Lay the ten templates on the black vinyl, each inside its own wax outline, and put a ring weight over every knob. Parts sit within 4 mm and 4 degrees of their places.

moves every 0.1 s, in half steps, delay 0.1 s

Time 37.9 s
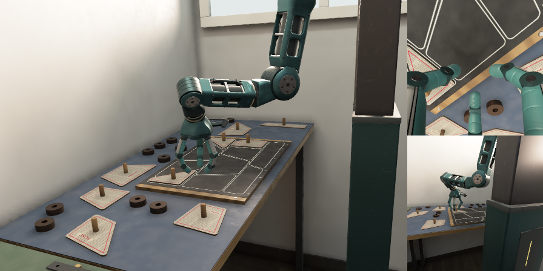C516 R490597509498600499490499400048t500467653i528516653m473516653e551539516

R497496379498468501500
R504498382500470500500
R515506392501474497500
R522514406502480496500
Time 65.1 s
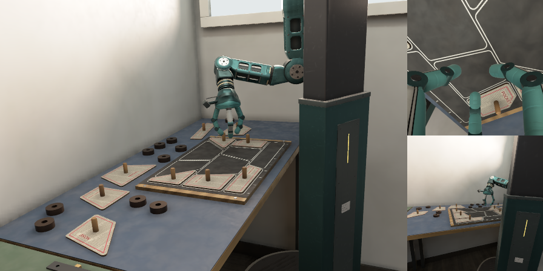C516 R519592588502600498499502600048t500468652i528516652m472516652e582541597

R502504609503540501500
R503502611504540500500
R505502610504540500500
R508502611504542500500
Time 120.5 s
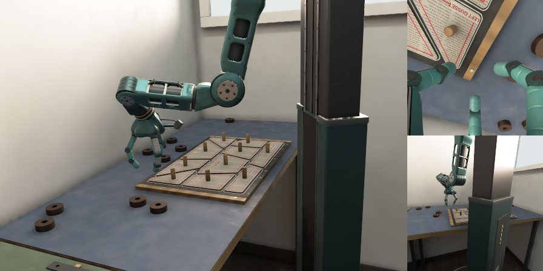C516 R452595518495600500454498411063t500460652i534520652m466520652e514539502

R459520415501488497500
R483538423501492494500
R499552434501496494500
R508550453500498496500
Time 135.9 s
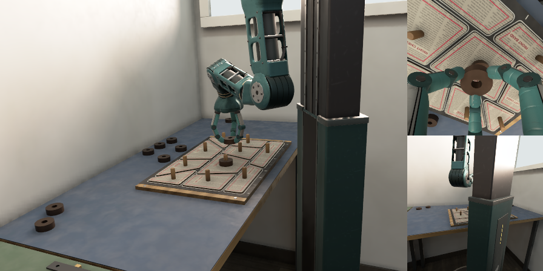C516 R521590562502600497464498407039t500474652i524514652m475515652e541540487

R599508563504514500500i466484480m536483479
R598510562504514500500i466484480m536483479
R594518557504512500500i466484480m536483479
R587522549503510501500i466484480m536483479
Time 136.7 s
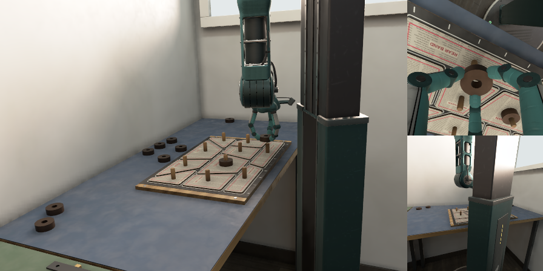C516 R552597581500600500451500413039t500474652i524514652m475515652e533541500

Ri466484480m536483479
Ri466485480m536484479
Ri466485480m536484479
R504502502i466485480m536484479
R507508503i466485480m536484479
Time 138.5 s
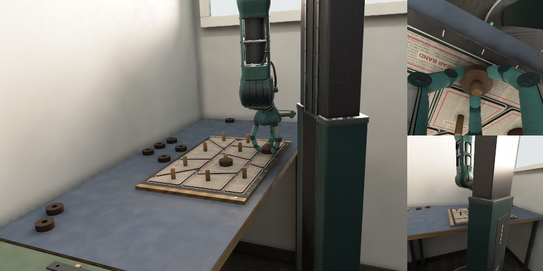C516 R553608581501600500450501413039t500474652i524514652m475515652e534541501

R500500500t500507498i490496497m511496497
R500502500t500499500i501500500m499500500
Rt500499500
Rt500499500i501501500m499501500
Rt500498500i501501500m499501500
R499498498t500494500i505503500m496502500
R499486498t500489500i509505500m491505500
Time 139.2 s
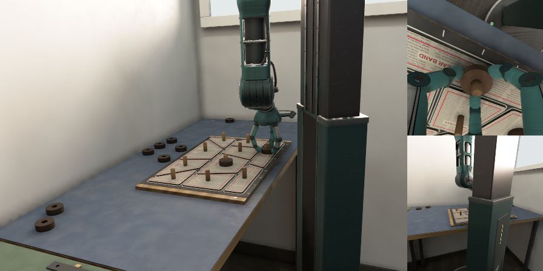C516 R553608581501600500450501413045t500471652i526515652m472516653e534541501

R497468499t500491500i507504500m494504500
R486444497500496500500
R469428491500492500500
R440428483499484498500
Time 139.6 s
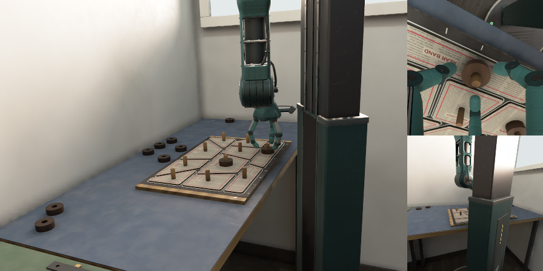C516 R553604581501600501451501413062t500461652i534519652m465520653e533541500

R416436472499480498500
R400452464499476498500
R394466458498476501500
R391480455497474502500
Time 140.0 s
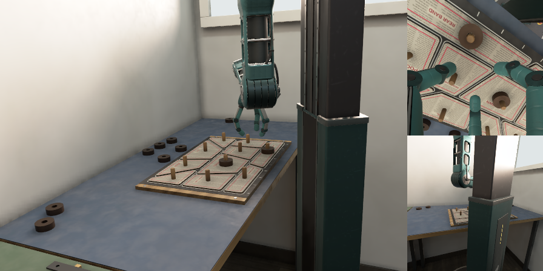C516 R537589576502600501463502407063t500460652i534520652m465520653e534541494

R391488455497472502500
R389492451497472502500
R390494449497472502500
R391498446498472504500
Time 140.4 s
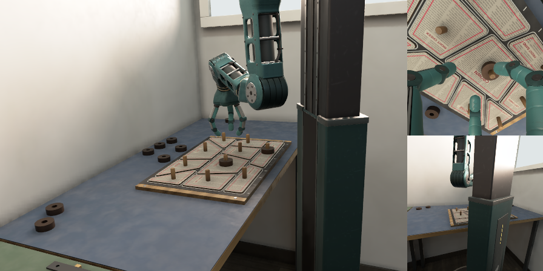C516 R515585567502600500481500402063t500460652i534520652m465520653e539540491

R391500446498472504500
R392500445498474504500
R393498442497474502500
R394500439497474502500
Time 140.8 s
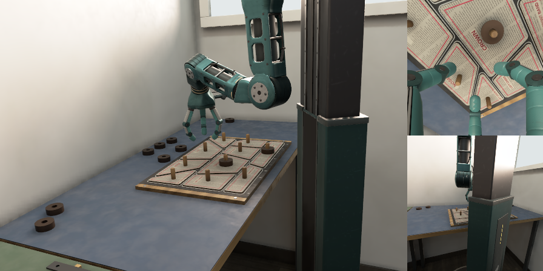C516 R493585555501600499501499400063t500460652i534520652m465520653e541541496

R395500438498474501500
R395500434499474503500
R397498433499476503500
R399496429498476501500
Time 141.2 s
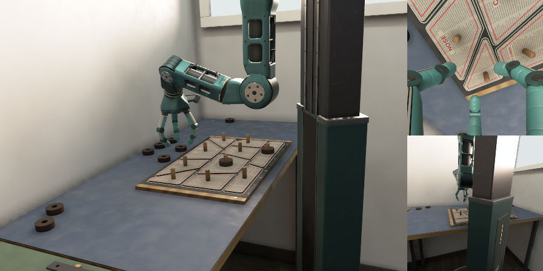C516 R472584543501600499519499402063t500460652i534520652m465520653e534541502

R402496429498476501500
R403494428498476501500
R404494426498476501500
R406492425500478500500
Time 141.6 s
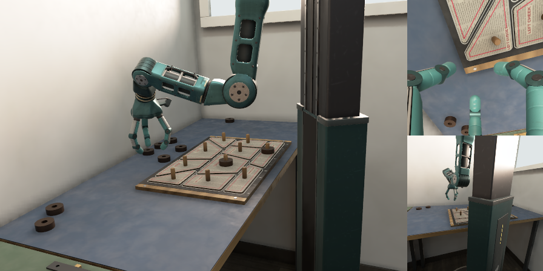C516 R451584528501600499535499406063t500460652i534520652m465520653e521540503

R407492423501478502500
R411490421499478503500
R411488421498478501500
R412486420500478500500
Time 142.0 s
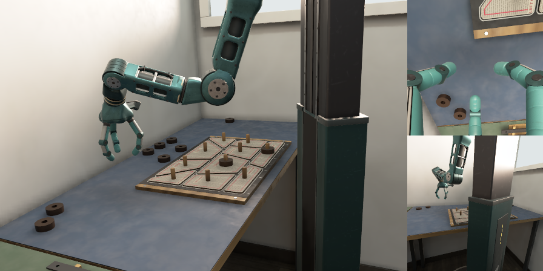C516 R435582514501600500548499412063t500460652i534520652m465520653e505536500

R411484419500476500500
R415484417498476501500
R416480415498478501500
R420478413499478503500
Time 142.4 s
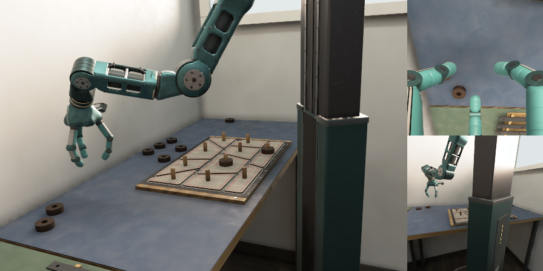C516 R414579496502600500563499423063t500460652i534520652m465520653e489528494

R421476415499476503500
R426474416499476503500
R434472421499478503500
R452478438499482503500
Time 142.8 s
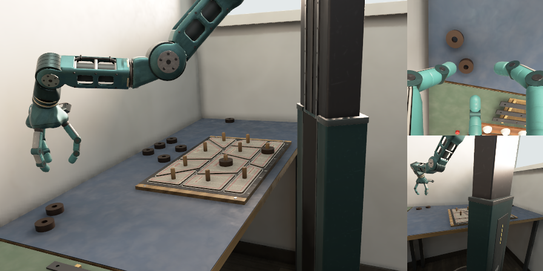C516 R400575480501600500574499432063t500460652i534520652m465520653e474515485

R471486461498488501500
R487494482
hold
hold
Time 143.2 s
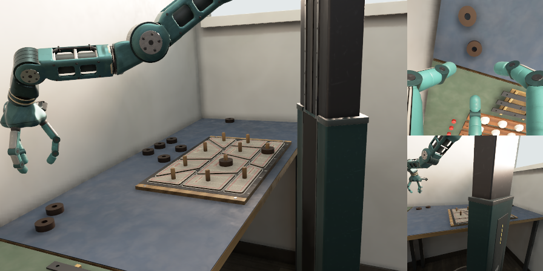C516 R391571469500600500581500441063t500460652i534520652m465520653e467505479

hold
hold
R500506500e502508499
R500518500e502520499
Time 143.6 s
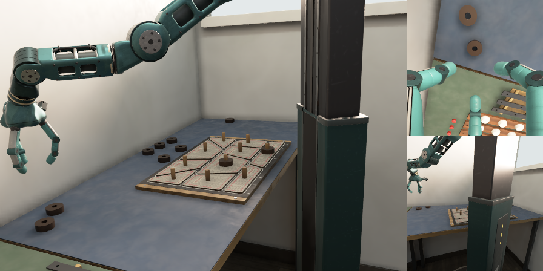C516 R391571469500600500581500441063t500460652i534520652m465520653e467505479

R500534500e502536499
R500546500e500544500
R500556500e499546498
R500556500e499544498
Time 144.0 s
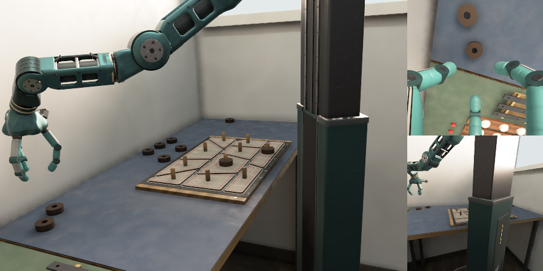C516 R391577469500600500581500441063t500460652i534520652m465520653e467511479

R500552500e500544500
R500544500e500544500
R500542500e500544500
R500542500e500544500
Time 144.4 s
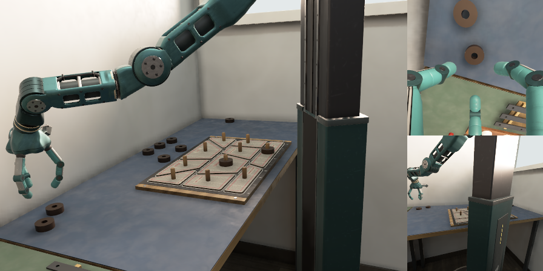C516 R391588469500600500581500441063t500460652i534520652m465520653e467520479

R500544500e500544500
R500542500e500544500
R500542500e500544500
R500542500e500544500
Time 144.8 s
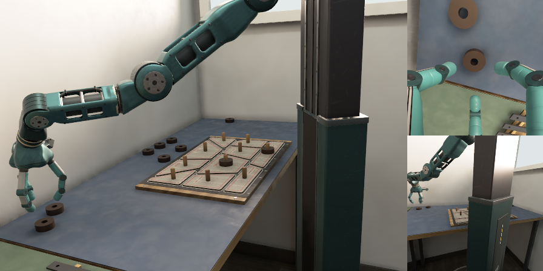C516 R391597469500600500581500441063t500460652i534520652m465520653e467529479

R500542500e500544500
R500534500e502546499
R500522500e503540501
hold
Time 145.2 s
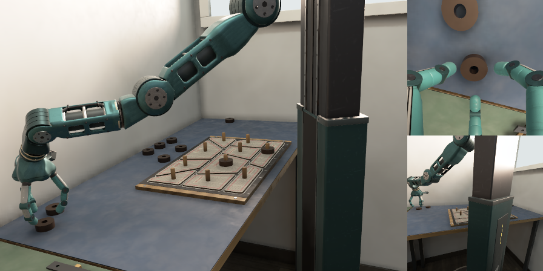C516 R391605469500600500581500441063t500460652i534520652m465520653e467538479

R500502500
hold
hold
hold
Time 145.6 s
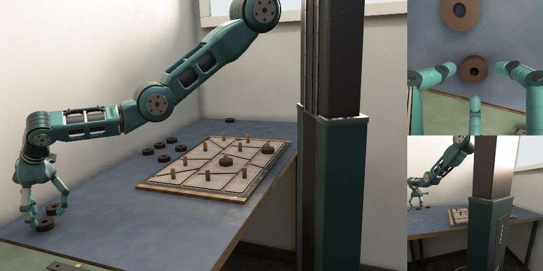C516 R391606469500600500581500441063t500460652i534520652m465520653e467540479

R500512504t500503500i497498500m504498500
R500524507t500505500i496498500m505497500
R500532507502500499500i496498500
R498528504t500505500i496498500m505497500
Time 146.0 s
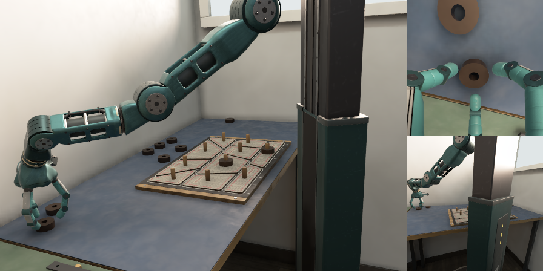C516 R391610470500600500581500441056t500464652i532518652m469518653e467540480

R498518501t500504500i496498500m505497500
Rt500504500i496498500m505497500
Rt500504500i496498500m502499500
Rt500504500i496498500m500500499
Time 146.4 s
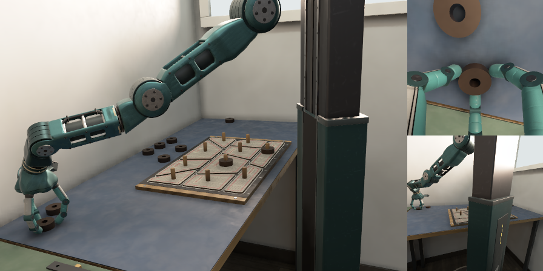C516 R391613470500600500581500441046t500469652i527516652m473515653e465537479

Rt500499500i496498500
Rt500501500i499499500m503499500
Rt500511496i486492494m516491494
Rt500522491i474485486m528484486
R500496500t500528486i466481478m534480478
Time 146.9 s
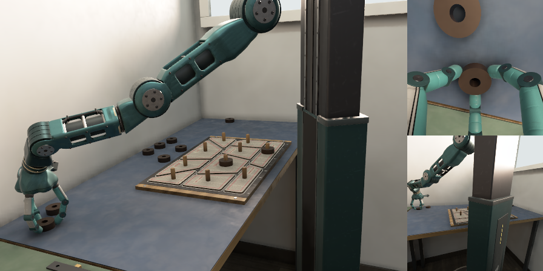C516 R391613470500600500581500441042t500471652i525514652m474515652e465538479

R500492500t500527487m533481480
R501482502
R504470507
R511444517500502500500m532482480
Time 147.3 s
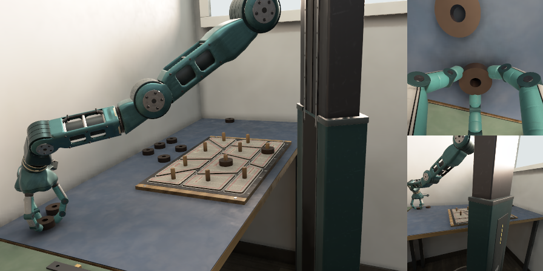C516 R391611470500600500581500441039t500472651i524514652m476514652e466539479

R522422531502506499500
R538422545502506499500
R554436556500506500500
R570460567500506500500
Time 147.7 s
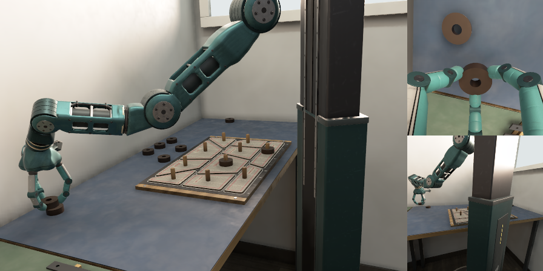C516 R394600474500600501579500439039t500472651i524514652m476514652e472547483

R583478576500506500500
R589492579499506498500
R594496578499506498500
R594498575501506497500
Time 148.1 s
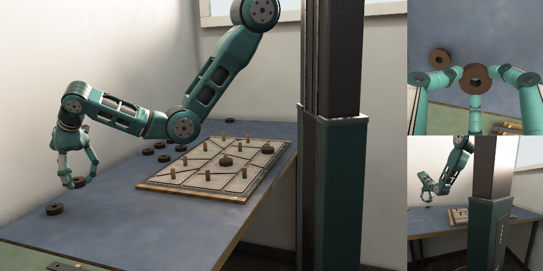C516 R411592490500600500577500436039t500473651i524514652m476514652e484560491

R594500575502506499500
R593500574500506500500m533483480
R595500573500506500500m533483480
R598498571502506499500m533483480
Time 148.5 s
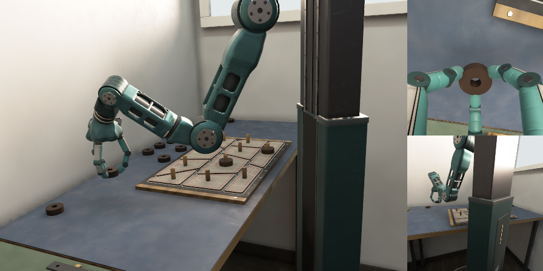C516 R430592505499600500574500433039t500473651i524514652m476514652e499569498

R598498571502506499500m533483480
R598500566500506500500m533483480
R597504564500506500500m533483480
R596512560502506499500m533483480
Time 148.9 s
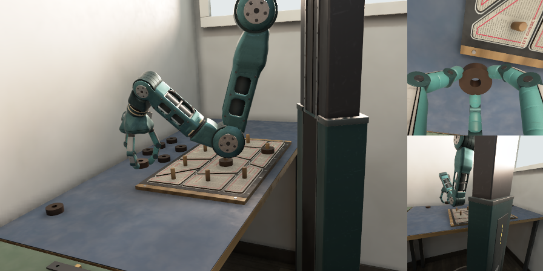C516 R450592519499600500571501430039t500473651i524514652m476514652e515575503

R587518552502506499500m533483480
R564522538501506497500m533483480
R538522523m533483480
R515514509t500525488m533483480
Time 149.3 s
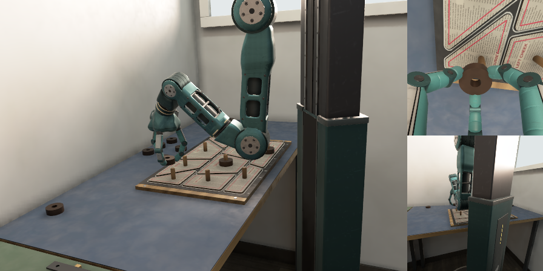C516 R467595530499600500568501427039t500473651i524514652m476514652e531577503

Rm533484480
R500500500502500499500m533484480
Rm533484480
Rm534484480
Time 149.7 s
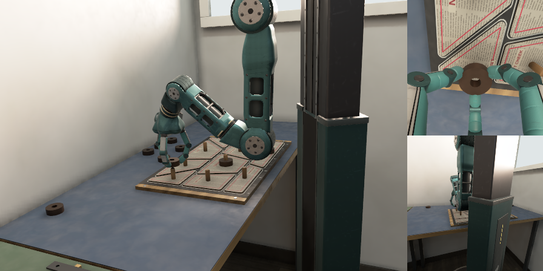C516 R469597531500600500568500426039t500472651i524514652m476514652e533577502

Rm534484480
R501502497m534484480
R500506496m534484480
R501512494m534484480
R501518497m534484480
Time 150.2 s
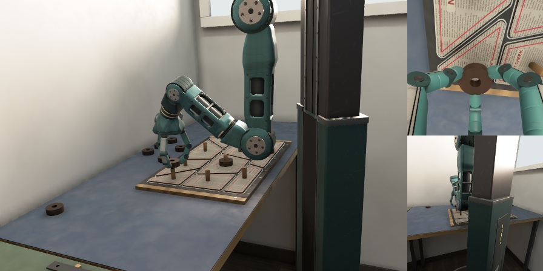C516 R469598531500600501568500426039t500472651i524514652m476514652e534577502

R500528500i468480479m534484480
R500536500i468480479m534484479
R500536500i468480479m534484480
R500530500i467480479m534484480
